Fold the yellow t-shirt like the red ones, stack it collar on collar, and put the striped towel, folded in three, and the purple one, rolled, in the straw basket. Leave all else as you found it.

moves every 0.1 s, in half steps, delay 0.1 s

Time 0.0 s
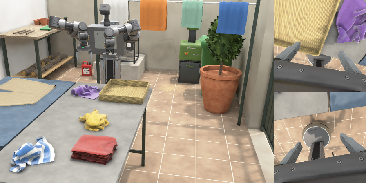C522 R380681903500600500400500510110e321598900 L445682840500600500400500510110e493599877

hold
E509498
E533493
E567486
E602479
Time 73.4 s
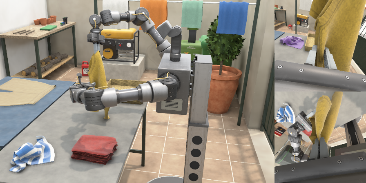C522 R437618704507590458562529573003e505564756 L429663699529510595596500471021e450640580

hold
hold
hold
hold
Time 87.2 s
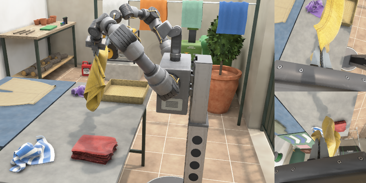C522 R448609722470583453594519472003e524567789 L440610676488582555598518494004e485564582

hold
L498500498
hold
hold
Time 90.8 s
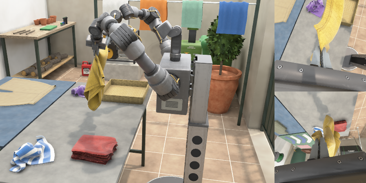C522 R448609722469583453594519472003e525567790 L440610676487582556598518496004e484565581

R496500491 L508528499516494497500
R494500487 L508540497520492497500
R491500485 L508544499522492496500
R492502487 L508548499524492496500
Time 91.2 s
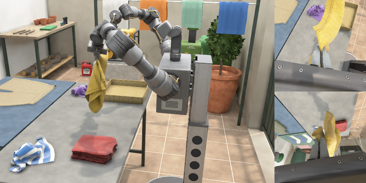C522 R446609720469583453594519471003e523566788 L442618676486575565599516503004e480573572

R494502487 L508546501524492496500
R494502487 L509546503524492496500e484550456
R494500487 L507544503524492496500
R492500487 L505544503524490496500
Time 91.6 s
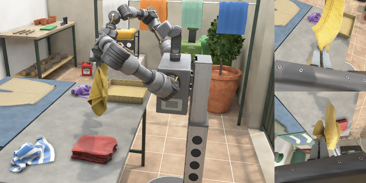C522 R445610717469583453594519472003e521566786 L443628676483563576599512511004e476584563

R492502487 L503544504524490496500
R491504485 L503544506524492496500
R491504485 L503544506524492498500
R492504487 L503544506524494498500
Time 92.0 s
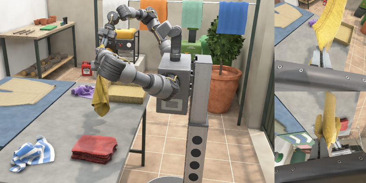C522 R443611714469583453594519472003e519566784 L444637677480550584598507520004e472596558

R492504487 L501544508522496500500e481558485
R492504487 L499544516522496500500
R490506488 L498542523521496502500
R490508488 L497542529521498502500
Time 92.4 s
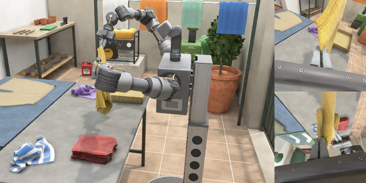C522 R441612711469583453594519472003e516566782 L443646680477536590597504523004e467609556

R489510486 L496542533521498502500
R489512486 L494542538523498502500
R489512486 L495542540523498502500
R492510487 L492538538519498503500
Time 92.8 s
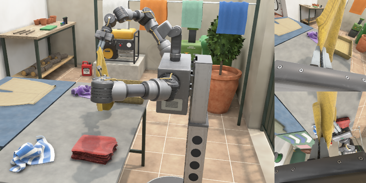C522 R439614708469583453594519472003e513567780 L442655688475521594597501525004e460625560

R494510491 L494530534517498503500
R497506494 L498520525513498502500
R497504496 L499512514506498501516
L501504506502500502500
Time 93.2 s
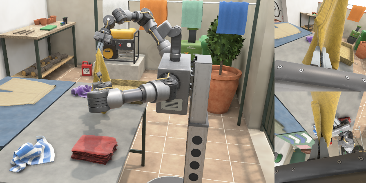C522 R437616707469583453594519472003e512567779 L441660693474513596596501527004e456636565

L500502502
hold
L500500500500500500520
hold
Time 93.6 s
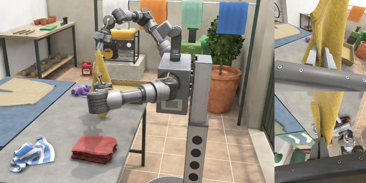C522 R437616707469583453594519472003e512568779 L441660694474512596596501526034e456636565

hold
hold
hold
hold
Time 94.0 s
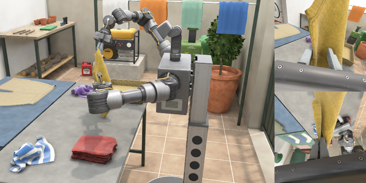C522 R437616707469583453594519472003e512568779 L441660694474512596596501526040e456636565

hold
hold
hold
hold
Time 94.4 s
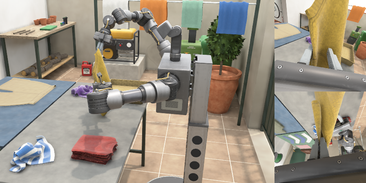C522 R437616707469583453594519472003e512568779 L441660694474512596596501526040e456636565

hold
hold
hold
hold
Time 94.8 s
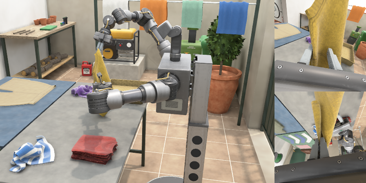C522 R437616707469583453594519472003e512568779 L441660694474512596596501526040e456636565

hold
hold
hold
hold
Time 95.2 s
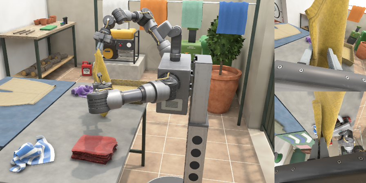C522 R437616707469583453594519472003e512568779 L441660694474512596596501526040e456636565

hold
hold
hold
hold
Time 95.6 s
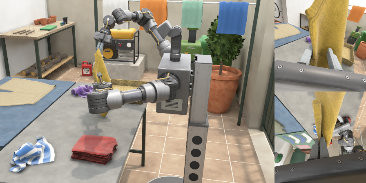C522 R437616707469583453594519472003e512568779 L441660694474512596596501526040e456636565

hold
hold
hold
hold
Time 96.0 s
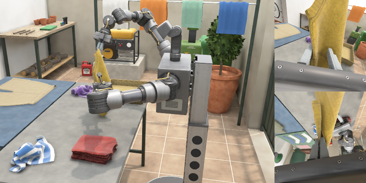C522 R437616707469583453594519472003e512568779 L441660694474512596596501526040e456636565

hold
hold
hold
hold
